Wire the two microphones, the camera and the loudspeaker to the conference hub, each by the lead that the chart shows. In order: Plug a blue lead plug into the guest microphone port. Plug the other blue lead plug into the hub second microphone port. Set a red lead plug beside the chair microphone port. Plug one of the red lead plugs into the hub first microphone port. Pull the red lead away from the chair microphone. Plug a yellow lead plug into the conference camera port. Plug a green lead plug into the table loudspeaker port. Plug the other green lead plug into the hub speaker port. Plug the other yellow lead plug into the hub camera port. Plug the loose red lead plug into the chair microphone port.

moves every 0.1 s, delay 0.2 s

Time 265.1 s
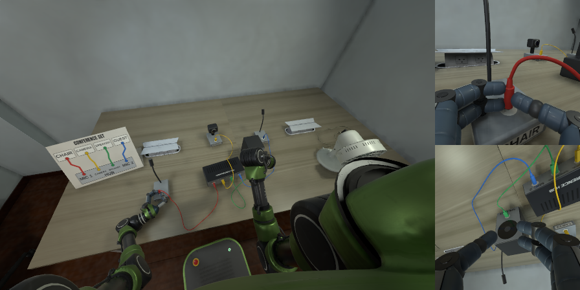C551 R559666352509589545401504513026t500478645i512521647m488521647e553660256 L417716335525502597597504474005t500513626i512490630m488491631e433658240

hold
Lt500494497i500506497m500506497
Lt500498499i500502499m500502499
Lt500501500i500499500m500499500
Lt500502500i500498500m500498500
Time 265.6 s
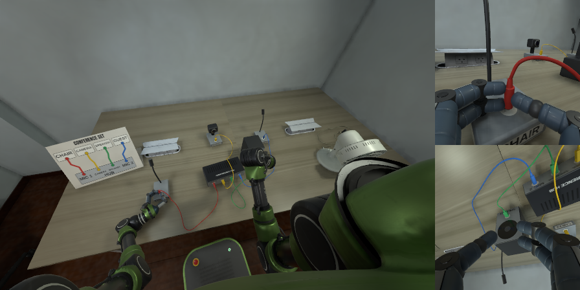C551 R559666352509589545401504513026t500478645i512521647m488521647e553660256 L416716335525502597597504475006t500513627i512490630m488491631e433658240

Lt500503500i500497500m500497500
L501499499t500504500i500496500m500496500
Lt500506501i500493500m500492500
Lt500505502
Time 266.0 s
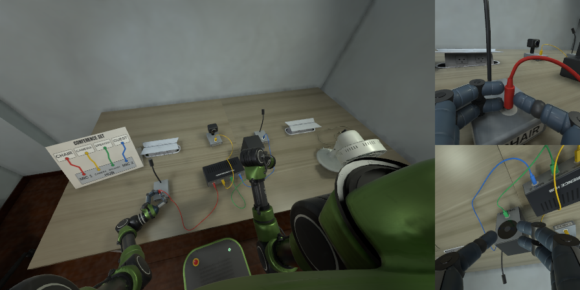C551 R559666352509589545401504513026t500478645i512521647m488521647e553660256 L416716334525502597597504475013t500517627i512486631m488488631e433658240

Lt500501502
hold
Lt500499501
L500498499498500500500
L500497500496500500500
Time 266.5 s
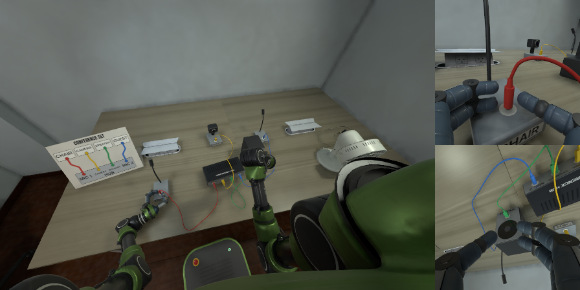C551 R559666352509589545401504513026t500478645i512521647m488521647e553660256 L417716334525502597597504475022t500520629i512481631m488481631e433658240

L501496500493500500500
L502496500491500500500
L502496500491500500500
L501497500493500500500
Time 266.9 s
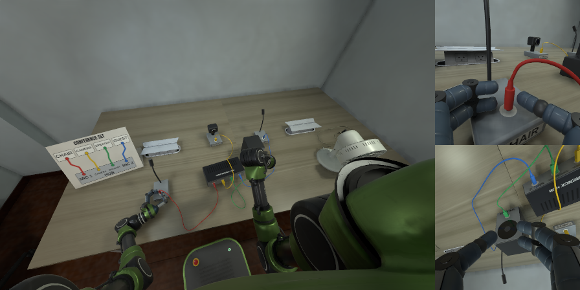C551 R559666352509589545401504513026t500478645i512521647m488521647e553660256 L417715335525508596597502474022t500520630i512481631m488481631e436659237

L501498500496500500500
hold
hold
hold
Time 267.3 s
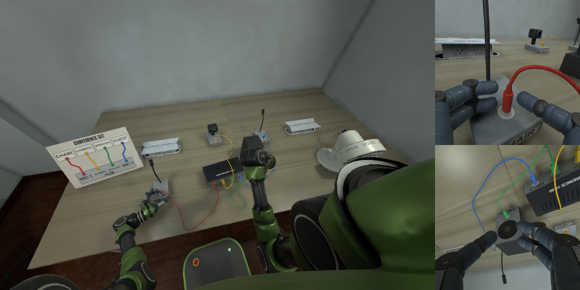C551 R559666352509589545401504513026t500478645i512521647m488521647e553660256 L417715335525515595597500474022t500520630i512481631m488481631e438659236

L500499500
Lt500496500i500504500m500505500
Lt500495500i500505500
Lt500495500i500505500m500506500
Lt500495500i500505500m500506500
Lt500495500i500505500m500506500
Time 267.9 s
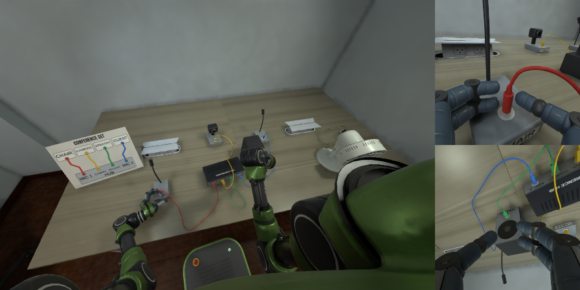C551 R559666352509589545401504513026t500478645i512521647m488521647e553660256 L417714335525516595597500474015t500516630i512484631m488485631e438659236

Lt500500499i500505500m500506500
Li500505500m500500499
Lt500501499i500505499
Li500500499m500502499
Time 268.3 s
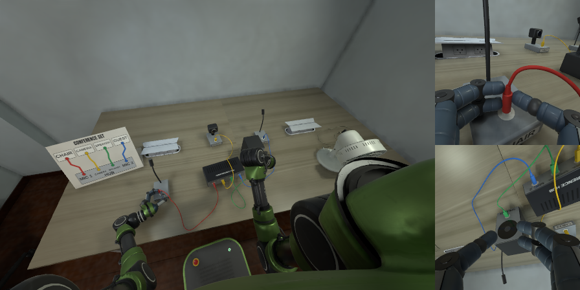C551 R559666352509589545401504513026t500478645i512521647m488521647e553660256 L417714335525516595597500474008t500514630i512490631m488489632e438659236

Lt500495497i500502498m500506497
Lt500491495i500505497m500509496
Lt500491495
hold
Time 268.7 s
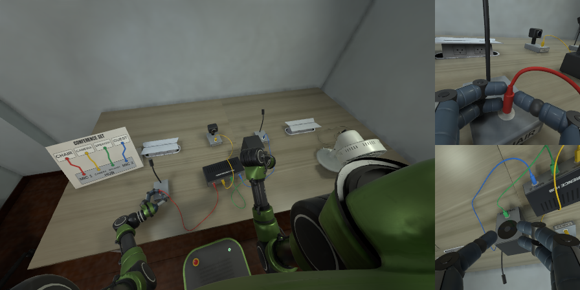C551 R559666352509589545401504513026t500478645i512521647m488521647e553660256 L417714335525516595597500474007t500514629i512491630m488489631e438659236

Li500505497
Lm500508496
L500502499t500492496i500506497
L500506499
L500509499t500491495m500509495
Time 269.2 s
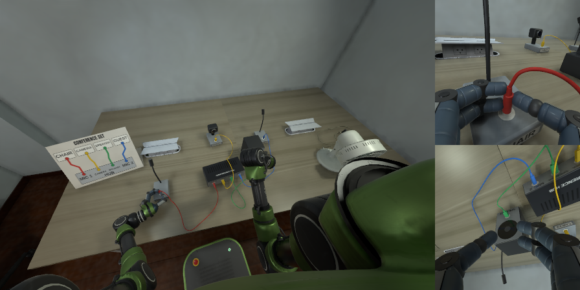C551 R559666352509589545401504513026t500478645i512521647m488521647e553660256 L417715335526515595597500474006t500513628i512492630m488489631e438659236

L501511498i500507497m500510495
L501511499t500490494i500508496
L501507500
L500506499
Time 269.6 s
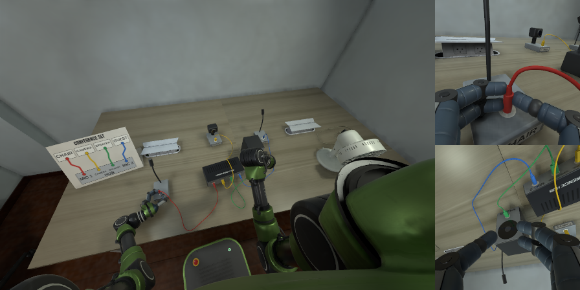C551 R559667352509589545401504513026t500478645i512521647m488521647e552660256 L416716336525515596597501474005t500513628i512492630m488490631e436659238

L500506498
L500506497
L500506496499500499500
L501506496
L502506498
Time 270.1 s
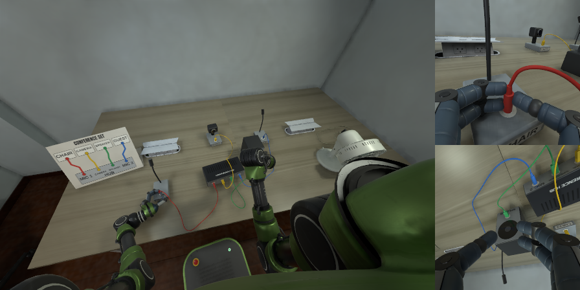C551 R559667352509589545401503513026t500478645i512521647m488521647e552660256 L416716336525515595597501474005t500513628i512492630m488490631e436659238

L501506499
hold
hold
L501506498
L501504498
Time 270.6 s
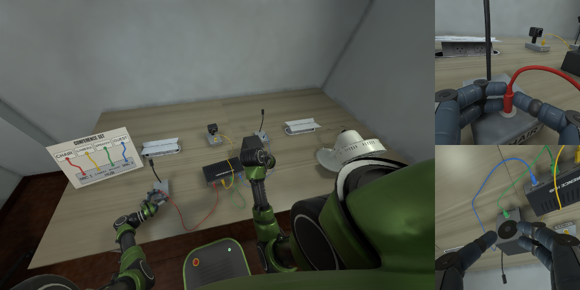C551 R559666352509589545401503513026t500478645i512521647m488521647e552660256 L416716336525515595597501474005t500513628i512492630m488490631e436659238

L501501498
L501499498
L501497498
L501497498
hold
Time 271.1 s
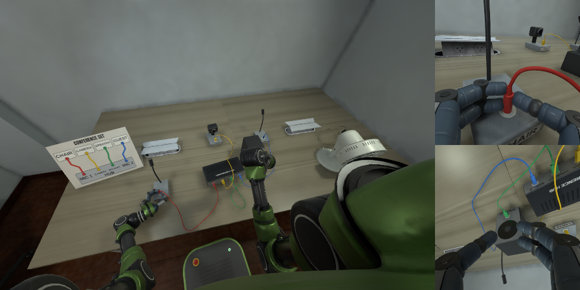C551 R559666352509589545401504513026t500478645i512521647m488521647e553660256 L417716335525516595597500474005t500513628i512492630m488490631e437659237

L500497498
hold
hold
hold
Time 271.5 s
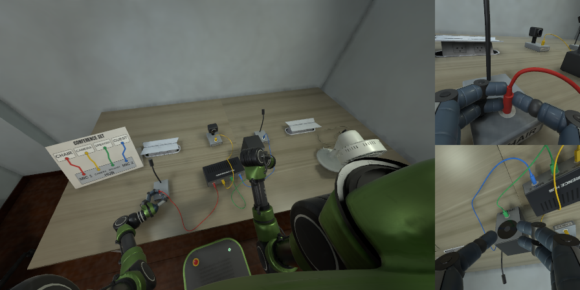C551 R560666352509589545401504513026t500478645i512521647m488521647e553660255 L417715335526516595597500474005t500513628i512492630m488490631e438659236

hold
hold
L501497499
hold
hold
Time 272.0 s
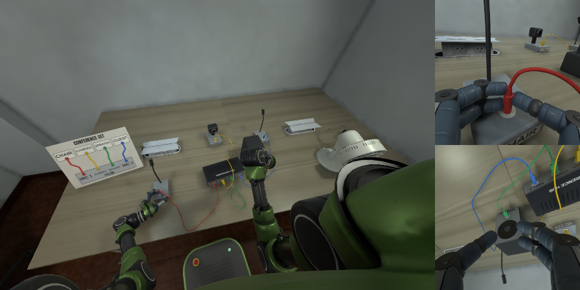C551 R560666352509589545401504513026t500478645i512521647m488521647e553660255 L417715335526516595597500474005t500513628i512492630m488490631e438659236

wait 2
Lt500494496i500502497m500505496
Lt500503500i500494500m500496499
Lt500509501i500489500m500490499
Lt500510502i500488501m500489500
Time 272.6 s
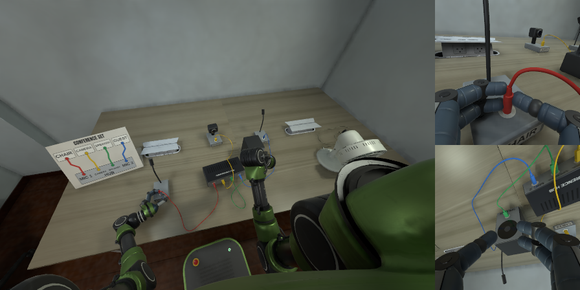C551 R560666352509589545401504513026t500478645i512521647m488521647e553660255 L417715335526516595597500474007t500514628i512490630m488489631e438659236

hold
Lt500503500m500497500
Li500499500
L500500499t500499500
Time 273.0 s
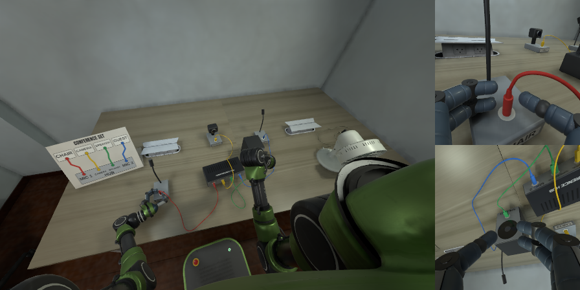C551 R559666352509589545401504513026t500478645i512521647m488521647e553660256 L417715335526516595597500474027t500523630i512479631m488479630e438659236

L499499496
L498498493
L496496488
L494494483
L489491477
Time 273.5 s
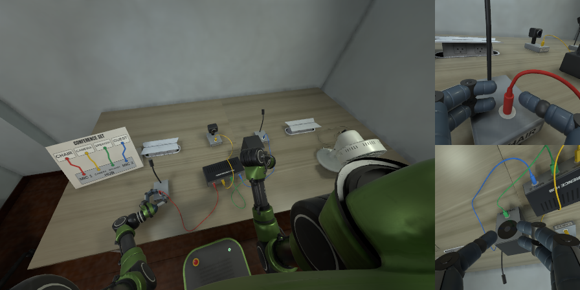C551 R559666352509589545401504513026t500478645i512521647m488521647e553660256 L416715334526516595597500474026t500522630i512479631m488479630e438659235

L484489473t500504500i500496500m500496500
L481484473502500501500t500513502i500488502m500488503
L480478477505500502500t500517511i500484511m500484511
L482468485509500504500i500487510
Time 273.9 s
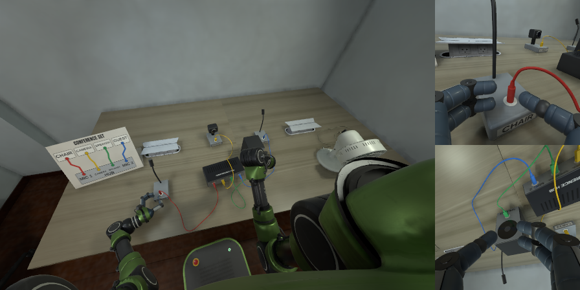C551 R559666352509589545401504513026t500478645i512521647m488521647e553660256 L412711326526516595597500474030t500524630i512477631m488477630e441659232

L486459493512500505500t500507507
L490451501516500507500t500504503i500495503m500495503
L494446506519500508500i500497502m500497502
L496448508519500508500
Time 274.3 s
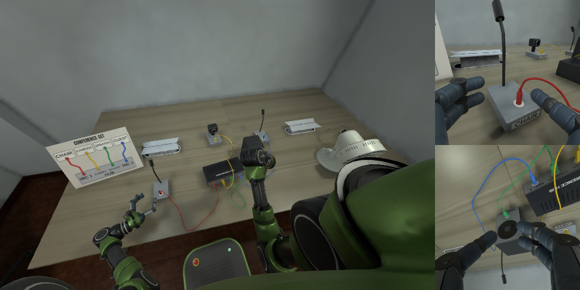C551 R559666352509589545401504513026t500478645i512521647m488521647e553660256 L406699321525507597596507475061t500540640i512462641m488462641e442660230

L497454507517500507500
L498465505513500505500
L499476503509500504500
L499486501
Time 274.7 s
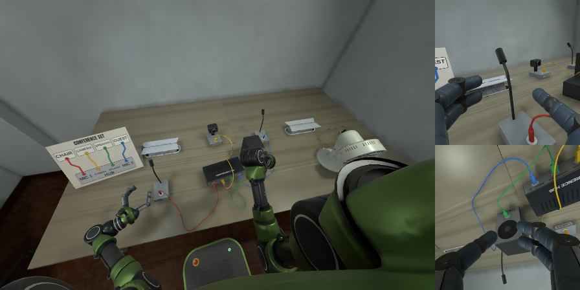C551 R559666352509589545401504513026t500478645i512521647m488521647e553660256 L404681324525488596595522478066t500542641i512459643m488459643e443660230

L500494500
hold
hold
hold
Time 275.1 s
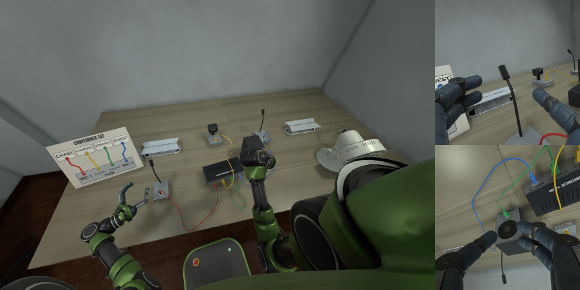C551 R559666352509589545401504513026t500478645i512521647m488521647e553660256 L404677324526483595594526479066t500542641i512459643m488459643e443660230

hold
hold
L500500500
hold
hold
L501500499
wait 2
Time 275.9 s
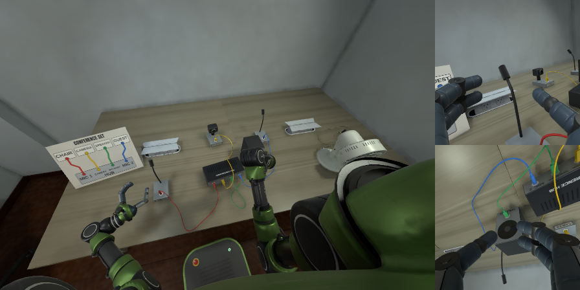C551 R559666352509589545401504513026t500478645i512521647m488521647e553660256 L403677325526483595594525479066t500542641i512459643m488459643e443660230

hold
hold
hold
hold
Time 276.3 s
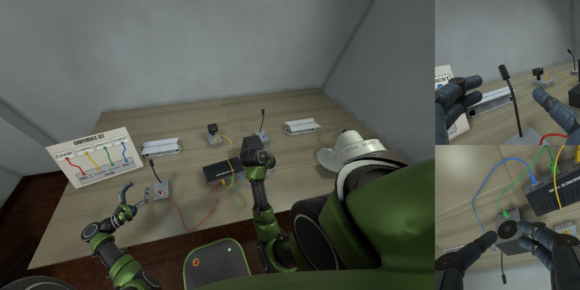C551 R559666352509589545401504513026t500478645i512521647m488521647e553660256 L404677325526483595594525479066t500542641i512459643m488459643e443660230

hold
hold
hold
hold
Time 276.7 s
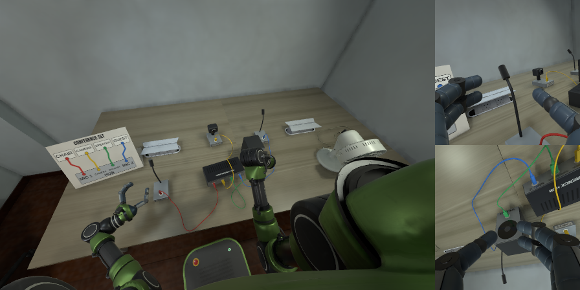C551 R559666352509589545401504513026t500478645i512521647m488521647e553660256 L404677325526483595594525479066t500542641i512459643m488459643e443660230

done
